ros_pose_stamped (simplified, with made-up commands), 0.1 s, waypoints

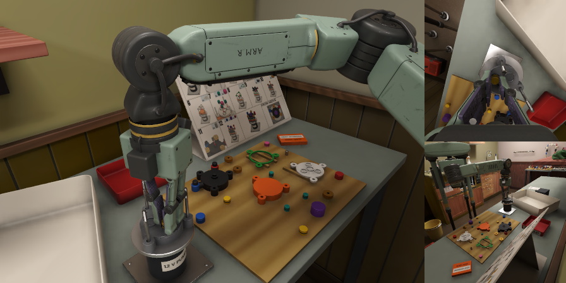R 559 297 916, 0 0 -100, 70 71 0, 14. Base. Camera 200 349 1237, 83 -31 -47, -36 -93 -2
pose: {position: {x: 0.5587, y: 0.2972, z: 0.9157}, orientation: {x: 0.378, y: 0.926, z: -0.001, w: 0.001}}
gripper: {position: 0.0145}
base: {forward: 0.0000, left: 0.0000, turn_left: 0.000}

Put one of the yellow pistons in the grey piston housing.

pose: {position: {x: 0.5588, y: 0.2971, z: 0.9146}, orientation: {x: 0.378, y: 0.926, z: -0.002, w: 0.001}}
gripper: {position: 0.0247}
base: {forward: 0.0003, left: 0.0006, turn_left: 0.001}
